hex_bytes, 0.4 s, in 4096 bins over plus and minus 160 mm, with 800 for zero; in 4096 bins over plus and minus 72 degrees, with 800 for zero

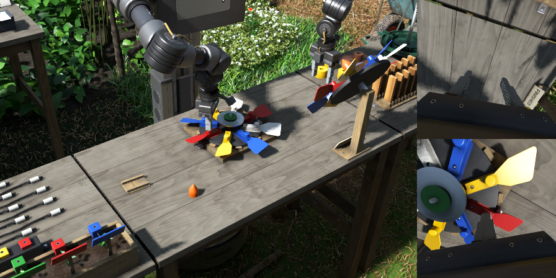R 2 1045 1495, 0 100 0, -25 0 -97, 0. L 439 974 1735, 0 100 0, 61 -1 -79, 64. Base. Camera 1119, 0 59 81, 100 0 0

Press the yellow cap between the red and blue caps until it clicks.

A1B8B3769800800800FFF8008008008008008006A2800800800
